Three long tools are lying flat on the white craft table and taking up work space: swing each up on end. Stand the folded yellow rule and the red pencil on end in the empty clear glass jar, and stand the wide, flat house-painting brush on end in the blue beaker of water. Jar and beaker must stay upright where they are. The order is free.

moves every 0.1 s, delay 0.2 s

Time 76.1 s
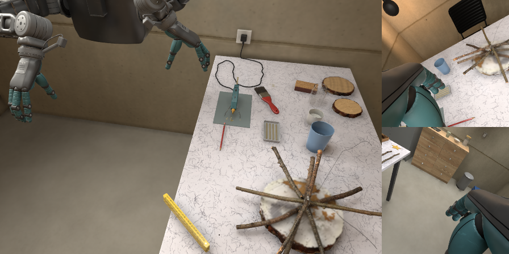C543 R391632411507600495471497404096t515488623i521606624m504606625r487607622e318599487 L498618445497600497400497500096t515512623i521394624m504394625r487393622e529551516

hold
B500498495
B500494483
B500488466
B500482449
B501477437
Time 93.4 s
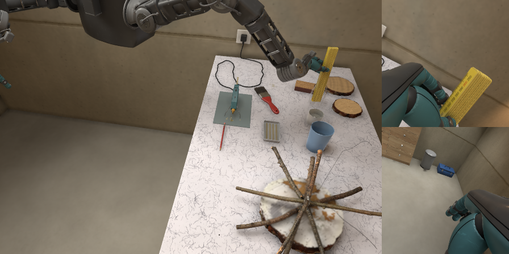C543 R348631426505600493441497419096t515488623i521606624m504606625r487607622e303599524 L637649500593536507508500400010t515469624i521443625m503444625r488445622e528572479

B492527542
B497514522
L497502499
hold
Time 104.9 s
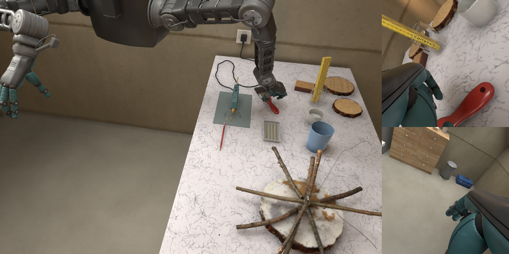C543 R382631414506600494453497412096t515488623i521606624m504606625r487607622e325599503 L601713527492595531403500476024t517480606i516426608m506457575r490460566e554586482

L498506500
L499506500
L500506500500501500500
L500506500
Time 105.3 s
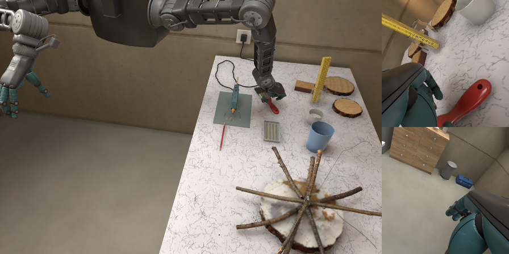C543 R382631414506600494453497412096t515488623i521606624m504606625r487607622e325599503 L600715527492595531403500476024t517480606i516426608m506457575r490460566e554587483

L499507500
L499507500
L500506500
L501505500
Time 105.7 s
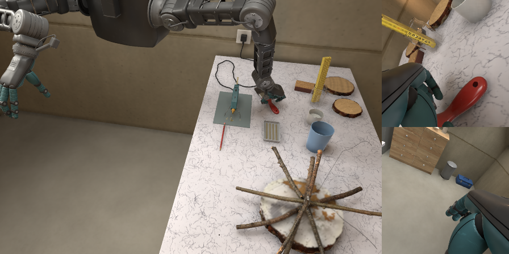C543 R382631414506600494453497412096t515488623i521606624m504606625r487607622e325599503 L600718527492595531403500477024t517480606i516426608m506457575r490460566e555589483

L501506500
L500507500
L499507500
L500506500
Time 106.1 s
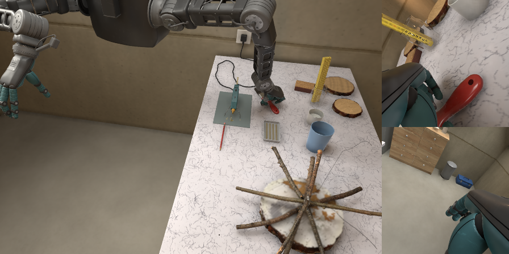C543 R382631414506600494453497412096t515488623i521606624m504606625r487607622e325599503 L600720527492595531403500477024t517480606i516426608m506457575r490460566e556592484

L500506500
L499500499
hold
L499499499
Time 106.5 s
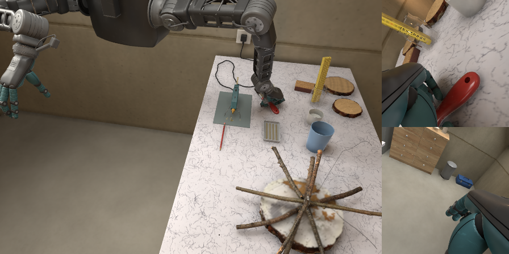C543 R382632414506600494453497412096t515488623i521606624m504606625r487607622e325599503 L600722528493595531403500477023t516480606i517428606m506457575r490460566e557592484

hold
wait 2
Lt500496500i500505500
hold
Li500505500
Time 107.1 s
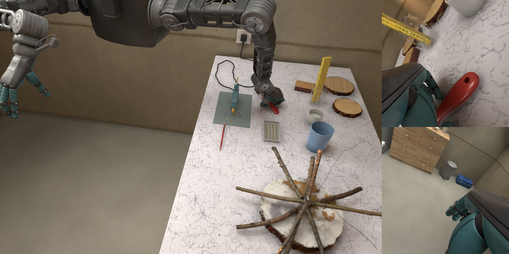C543 R382631414506600494453497412096t515488623i521606624m504606625r487607622e325599503 L600722527492595531403500477024t516480606i516426608m506457575r490460566e556592484

Lt501497500i501505500
Li501505500
Lt501498500i501505500
Lt500497500i500505500
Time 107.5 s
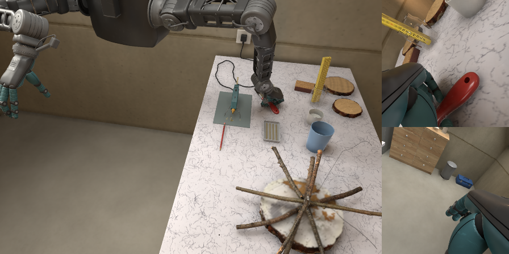C543 R382631414506600494453497412096t515488623i521606624m504606625r487607622e325599503 L600722527492595531403500477016t517475606i517433608m506457575r490460566e556592484

Lt500497500i500505500
Li499500500
Lt500495498i501505497m500500498r500499499
Lt501490496i502511494m500500497r500500497
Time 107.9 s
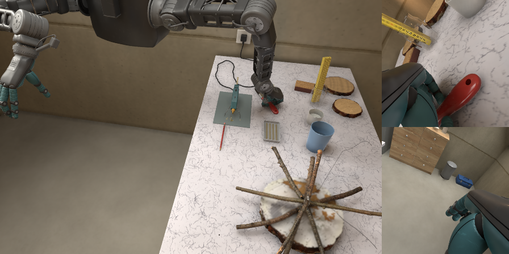C543 R382631414506600494453497412096t515488623i521606624m504606625r487607622e325599503 L600721527492595531403500477011t517473606i518438608m506457575r490460566e556592484

Lt501487494i503515492m500500497
L500499500m500500497r500500497
L500492500t501486494i503516492m500500497r500500497
L500482500m500500497r500500497
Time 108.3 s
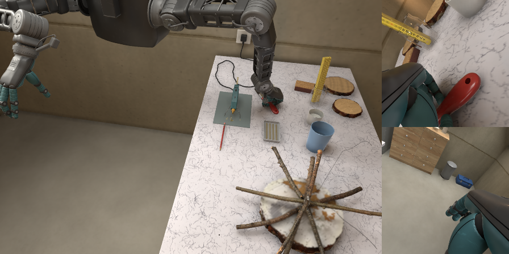C543 R382632414506600494453497412096t515488623i521606624m504606625r487607622e325599503 L600722527492595531403500477008t518470605i518438607m506457572r490460564e556592484

L502469499498498497500m500500497r500500497
L503460499495496494500
L504453498491494491500t502487494m500500497r500499497
L506450498489492489500
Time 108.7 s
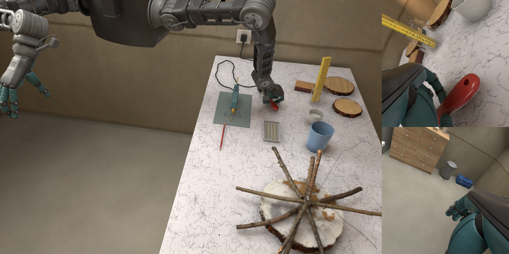C543 R382631414506600494453497412096t515488623i521606624m504606625r487607622e325599503 L600715527493595530403501476007t517469606i522438608m506456568r490460560e554587483

L508451497487491488500m500500497
L509454496487491488500t503487494m500499498r499499499
L511458495487491488500
L512461494488491488500
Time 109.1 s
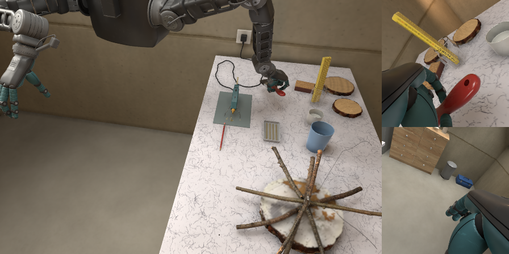C543 R382631414506600494453497412096t515488623i521606624m504606625r487607622e325599503 L603694525507599513407511464007t517469606i522438608m506456564r490459557e548566489

L514464493488491488500m500499499r500498499e486475512
L514465492488491488500e486478511
L516467492487491487500e488481512
L517469491487491487500e490483513
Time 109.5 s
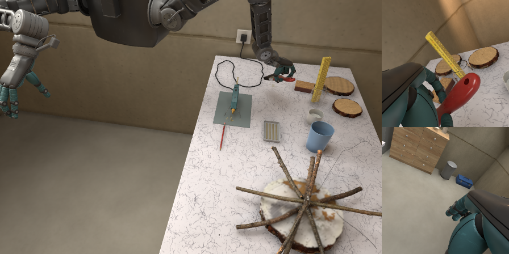C543 R382632414506600494453497412096t515488623i521606624m504606625r487607622e325599503 L609678522522597498415519450008t518469606i522438608m506455563r490457556e542555494

L518471490488491487500
L519472489488491488500
L521474488488491488500
L523475488487491487500
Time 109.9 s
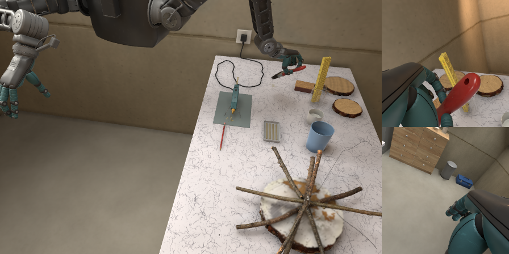C543 R382631414506600494453497412096t515488623i521606624m504606625r487607622e325599503 L616665518540590486426523436008t518469606i522438608m506455562r490456555e539549499

L524478487487492487500
L525480485488492487500
L528482484488491487500t503487494i499517490
L530484483487491488500e507508496
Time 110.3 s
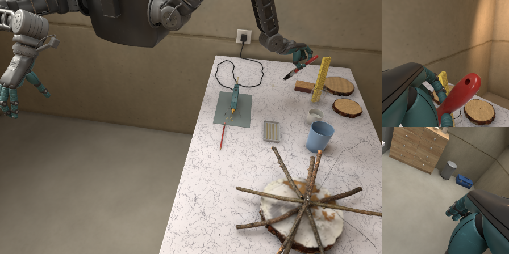C543 R382631414506600494453497412096t515488623i521606624m504606625r487607622e325599503 L626656512557579476438521424008t518469606i522438608m506455562r490456555e538547502

L531487483487491488500e510511496
L532488482488491487500t503487493i496517489
L534489480488491487500
L536490479488491487500
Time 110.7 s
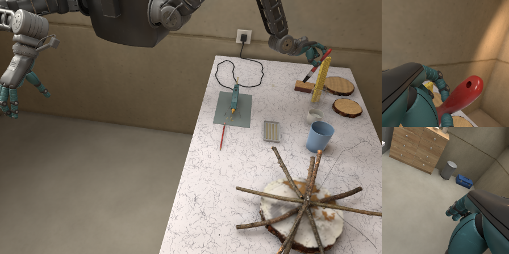C543 R382631414506600494453497412096t515488623i521606624m504606625r487607622e325599503 L638649505572563472452516414008t518469606i526439608m506455562r490456555e542551501

L540494478488491487500t502487494i501516491
L542498478488492488500
L542502479488493489500
L538505483490494491500
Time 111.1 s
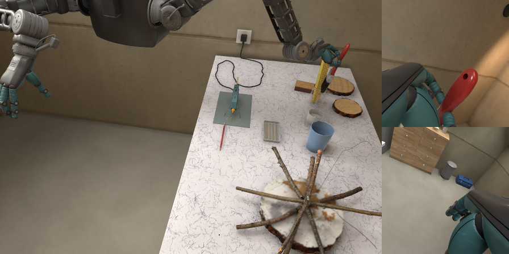C543 R382631414506600494453497412096t515488623i521606624m504606625r487607622e325599503 L654645497585544473466508406008t521469606i518438608m506455562r490456555e549561498

L530507488495496494500
L521506492
L511503496
L504501499500500500500
